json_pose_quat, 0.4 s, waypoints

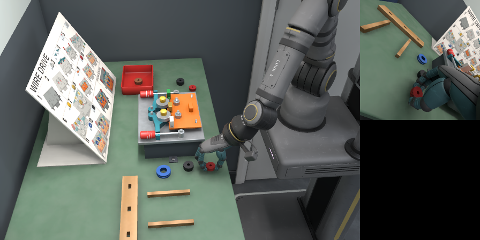R 371 175 838, 0 0 -100, 97 -26 1, 18, tips 13 22 104, 21 53 106, 5 54 106. Base. Camera 507 832 1583, -6 -75 -66, -100 8 0
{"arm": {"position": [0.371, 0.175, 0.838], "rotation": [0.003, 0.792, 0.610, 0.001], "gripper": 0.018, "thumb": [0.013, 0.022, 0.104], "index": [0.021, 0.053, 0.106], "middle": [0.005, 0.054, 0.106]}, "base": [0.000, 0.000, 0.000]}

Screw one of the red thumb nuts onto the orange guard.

{"arm": {"position": [0.384, 0.165, 0.907], "rotation": [0.001, 0.705, 0.710, -0.002], "gripper": 0.003, "thumb": [0.015, 0.040, 0.099], "index": [0.018, 0.042, 0.102], "middle": [0.005, 0.046, 0.102]}}
